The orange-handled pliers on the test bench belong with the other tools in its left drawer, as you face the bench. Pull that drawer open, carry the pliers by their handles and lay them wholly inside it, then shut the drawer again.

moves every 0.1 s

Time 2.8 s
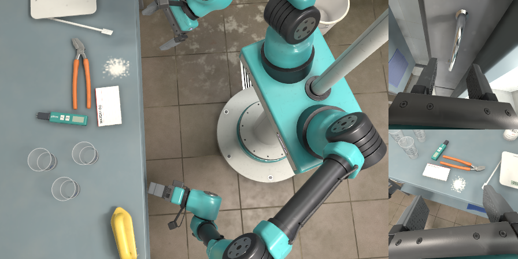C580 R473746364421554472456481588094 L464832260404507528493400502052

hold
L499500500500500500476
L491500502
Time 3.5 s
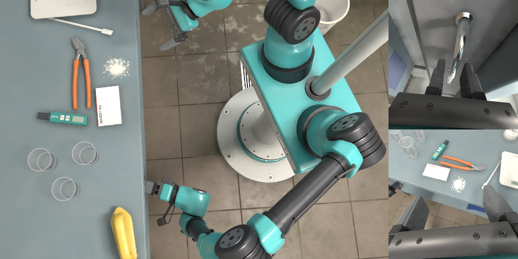C580 R473746364421554472456481588094 L453832263404507528493400502028

L484501504
L491501502
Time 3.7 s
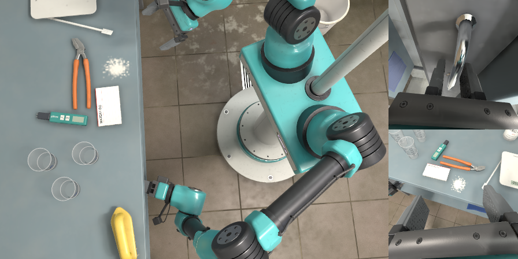C580 R473746364421554472456481588094 L450832264404507528493400501028

hold
hold
hold
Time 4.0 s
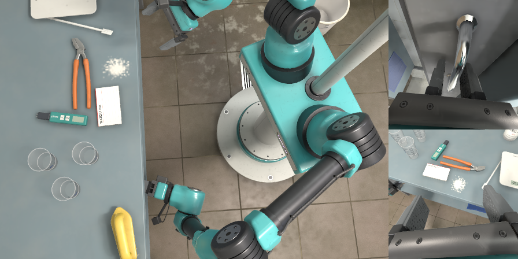C580 R473746364421554471456481588094 L450833264404507528493400501028

R500500500500500500487 L500500500500500500472
hold
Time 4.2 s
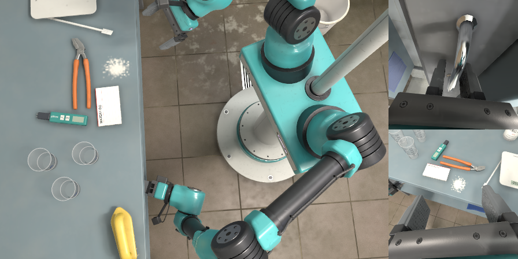C580 R473746364421554471456481588086 L450833264404507528493400501022

hold
hold
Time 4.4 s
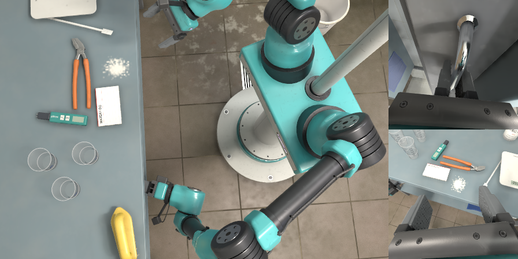C580 R473746364421554471456481588081 L450833264404507528493400501012

hold
hold
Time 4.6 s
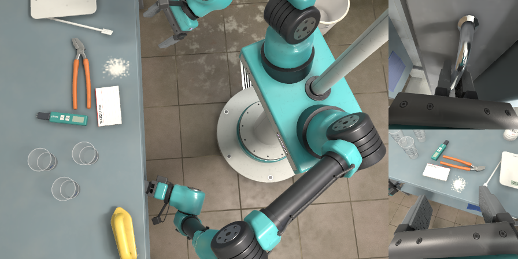C580 R473746364421554471456481588081 L450833264404507528493400500011

R495502499500498500500 L504499501
R485506498500495499500 L510499501498500500500
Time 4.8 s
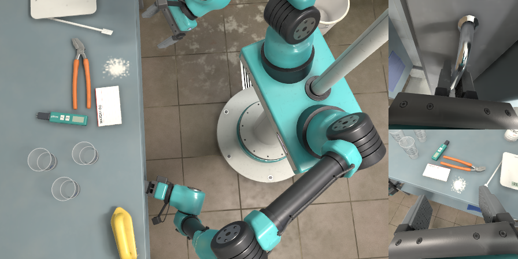C580 R471747363422554470454482587081 L450833264404507528493400500011

R473510496501492499500 L518500502
R464513495501488499500 L525500502
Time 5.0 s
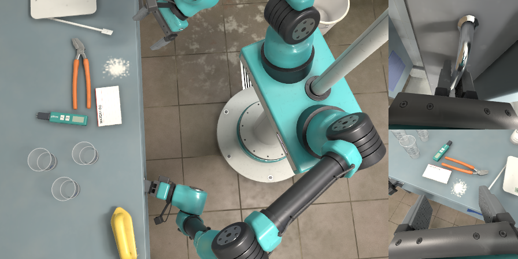C580 R465749362424555465448481583081 L453833264404507527493400500011

R458515494501485498500 L530500503
R455517493502483497500 L534500503
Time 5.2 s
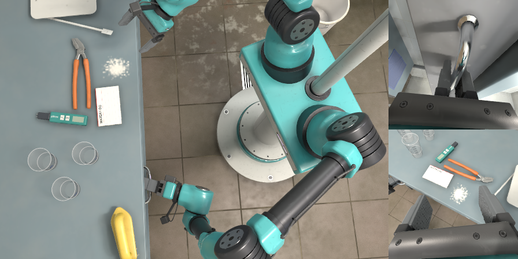C580 R455753361430557456438482576081 L459833265404507527493400500011

R456517493502483497500 L537500503
R457516494503483497500 L540500503
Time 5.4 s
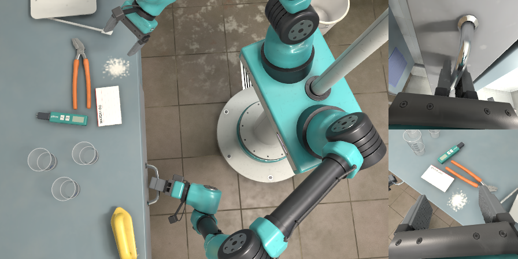C580 R445757360438559449428482567081 L466833265404507527493400500011

R459515494503483497500 L542500503
R459516494504483497500 L543500503
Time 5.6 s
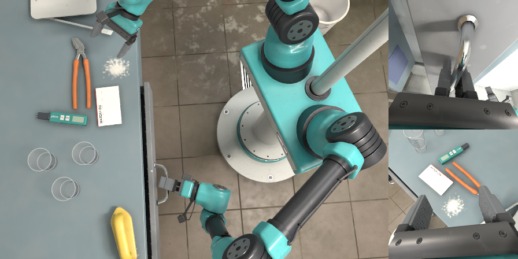C580 R436760358447562443419482556081 L474833266404507527493400500011

R460515495504483497500 L544500503
R461515495505483497500 L544500503
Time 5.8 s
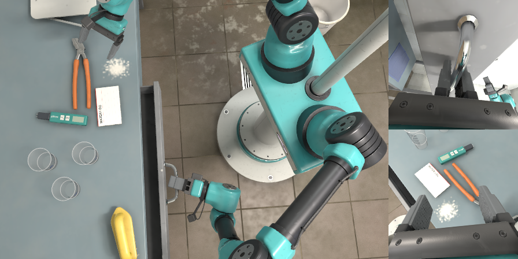C580 R428763358456566439412483545081 L482833266404507527493400500011

R461516495506483497500 L545500503
R462516496507484497500 L545501503
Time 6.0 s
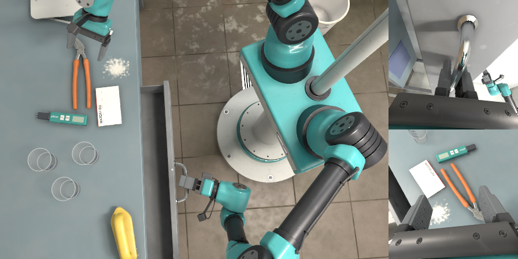C580 R419767357466570437407483532081 L490832267404507527493400500011

R466517497508485496500 L543501503
R471519497509486495500 L542501503
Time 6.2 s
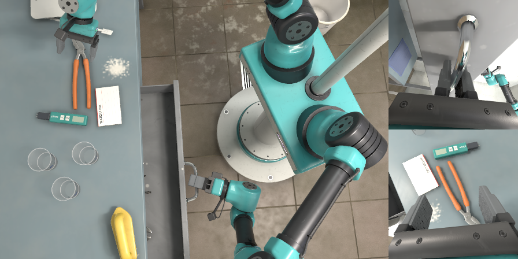C580 R412771356476575438403485520081 L498832267404507527493400500011

R479522498509487494500 L539501503
R485525499510487494500 L536501503
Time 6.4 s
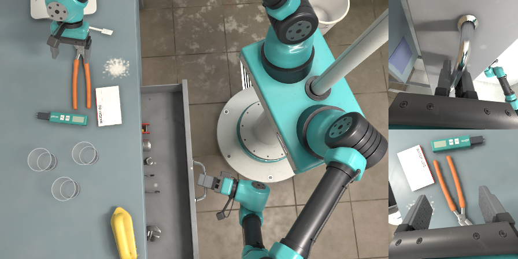C580 R408776356486580442401489509081 L506832268404507527493400500011

R491525500510488493500 L531501502
R495524500509490493500 L527501502
